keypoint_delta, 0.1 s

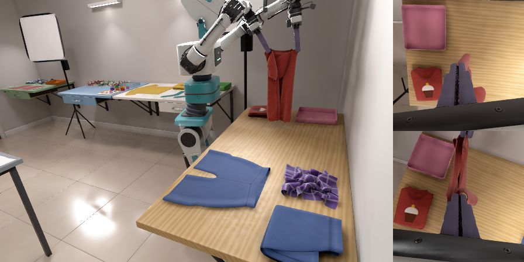R 395 131 1434, 47 87 -15, -30 0 -95, 2. L 543 134 1389, 13 99 -5, -30 0 -95, 3. Base. Camera 1369, -3 38 92, 100 8 0

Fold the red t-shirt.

R500500500498500496501500504 L500500500498499495501500504 B500500500
